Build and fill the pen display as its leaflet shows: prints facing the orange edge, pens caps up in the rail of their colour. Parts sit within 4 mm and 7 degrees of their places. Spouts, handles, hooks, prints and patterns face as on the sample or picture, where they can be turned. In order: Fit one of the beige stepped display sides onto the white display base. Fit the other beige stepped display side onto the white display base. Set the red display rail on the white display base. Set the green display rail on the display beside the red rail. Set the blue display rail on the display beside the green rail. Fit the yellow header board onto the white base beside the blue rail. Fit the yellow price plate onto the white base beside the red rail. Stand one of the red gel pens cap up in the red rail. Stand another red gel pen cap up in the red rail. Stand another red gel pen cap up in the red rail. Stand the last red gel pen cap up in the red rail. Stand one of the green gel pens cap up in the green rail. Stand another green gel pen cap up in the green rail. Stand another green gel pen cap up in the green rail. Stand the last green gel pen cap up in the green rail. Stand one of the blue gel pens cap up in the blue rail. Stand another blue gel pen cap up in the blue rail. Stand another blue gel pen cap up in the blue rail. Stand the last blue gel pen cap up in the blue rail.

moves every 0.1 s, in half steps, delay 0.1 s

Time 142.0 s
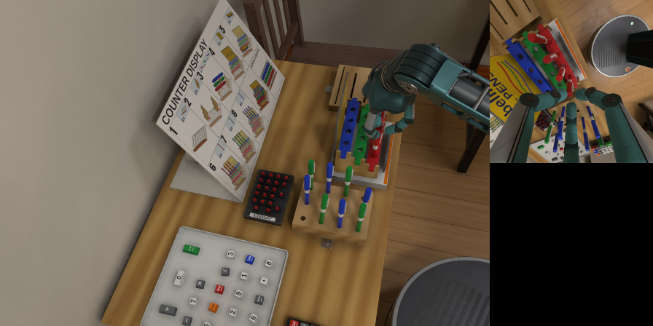C555 R551693396500600500524500403018t500483652i515509652m485509652e611647345

R472502408t500499500
R467502396
R465502392
R465504394498502500500
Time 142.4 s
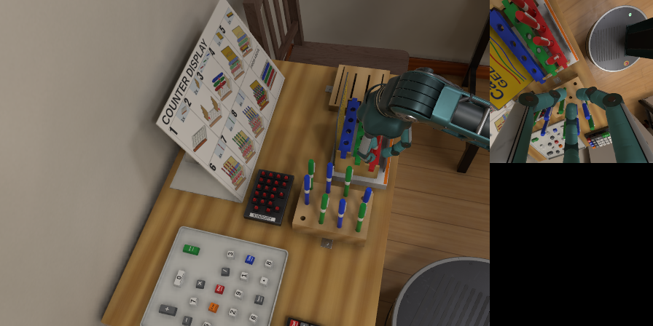C555 R545693380500600501524501403019t500482652i515509652m485509652e611647342

R468504404
R473506417
R484518444
R491530471
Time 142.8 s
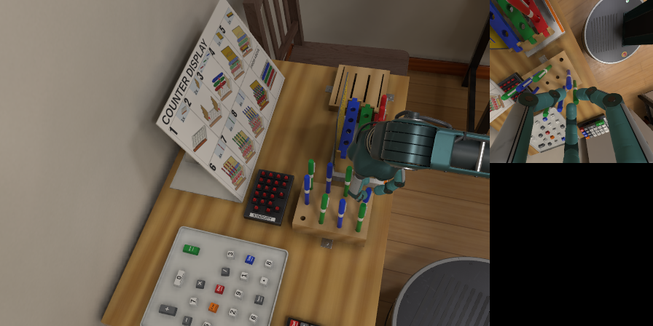C555 R538694360500600501523501403019t500482652i515509652m485509652e608647340

R497536490
R498532498
R500520500
hold
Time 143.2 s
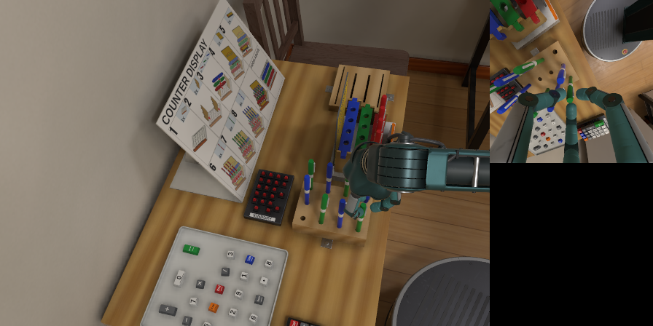C555 R537701356500600500523500403019t500482652i515509652m484509652e607646339

hold
hold
R500502500t500504500i497498500m504498500
R500504500
Rt500504500m504498500
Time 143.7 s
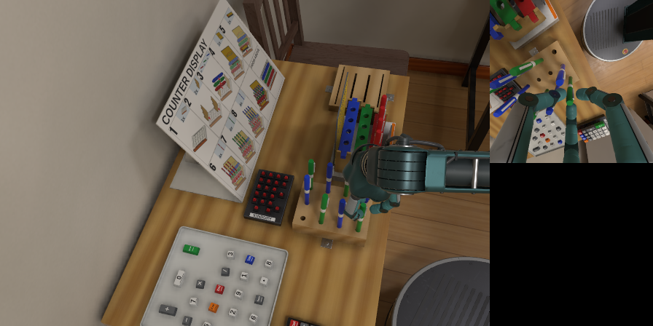C555 R537701356500600500523500403018t500482652i515509652m485509652e607646339

Rt500504500i497498500m504498500
Rt500499500i497498501m499500500
R500498500t500501500i499499501m501499500
R500484500t500512494i487493492m515491491
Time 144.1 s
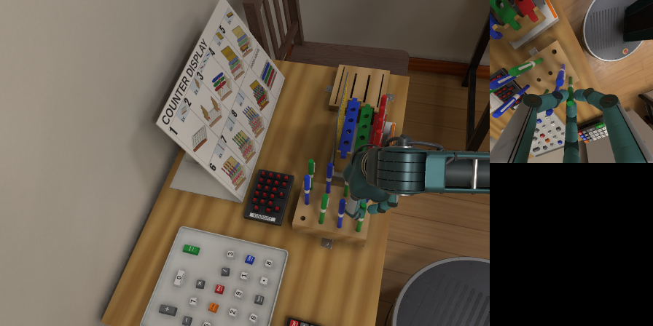C555 R537701356500600500523500403011t500486653i512507652m488507653e607646339

R500464502t500521488i477487482m526485481
R500434502500498500500
R500408500500494498500i480489485m523486483
R500392500500480498500m524486482
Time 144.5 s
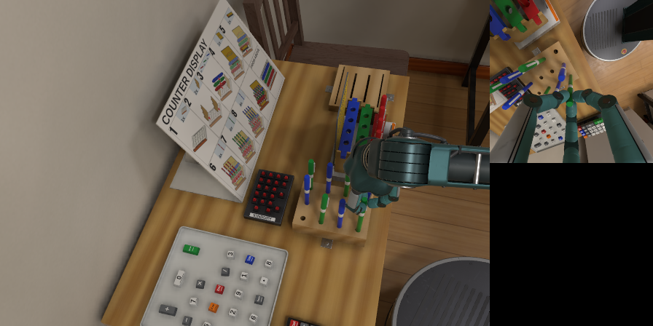C555 R537694356500600500523500403007t500488651i509505651m489506652e607646339

R500388500500466500500t500522486i476486481m528483478
R501394506500458500500t500525484i473484477m531481474
R502402514500458500500t500528482i470483474m534480470
R506430539500468498500
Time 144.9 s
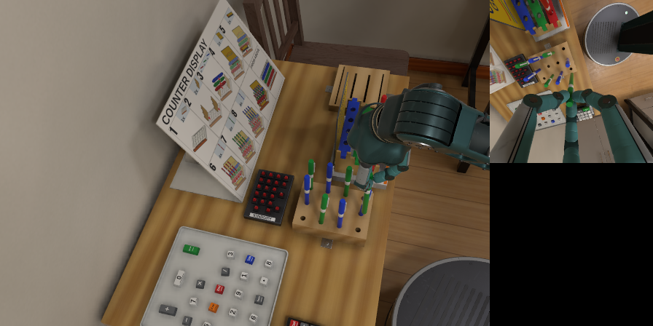C555 R537672356500600500543500409006t500488651i509505650m489506652e603646340

R511464564500480498500
R515494588500490500500t500525484i473484477m532481473
R519512605500496500500t500520488i479488484m526484480
R520522611t500519489i480488485m525484481
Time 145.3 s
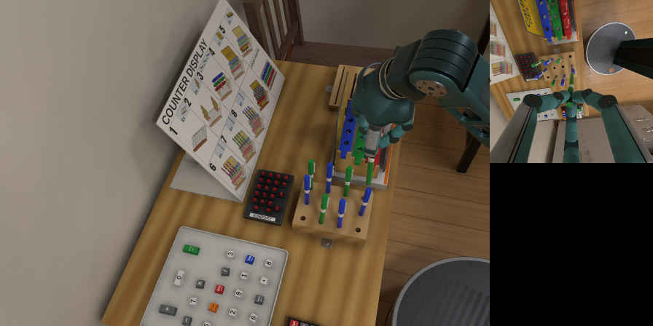C555 R539662368500600500557500418006t500488651i509505650m490506652e601645343

R520524611500500500500t500522486i476486481m528483477
R520522611t500525484i473484478m531481474
R521522609502506500500t500528481i470483474m534479469
R519522609502516500500m534479469
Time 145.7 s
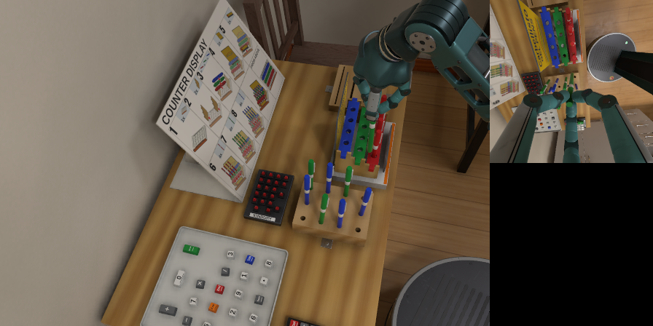C555 R544667391500600499558499418006t500488651i509505650m489506652e602645350

R519522609502526500500m534479469
R519520609502536500500m534479469
R519522603502542500500m533479469
R514524580502538500500m533479469
